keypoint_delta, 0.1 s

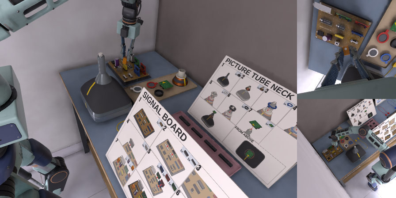R -88 486 921, -10 99 8, 91 12 -39, 20. Base. Camera 624, 4 64 76, 100 -6 0

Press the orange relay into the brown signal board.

R465500547509502490495498520 B500500500
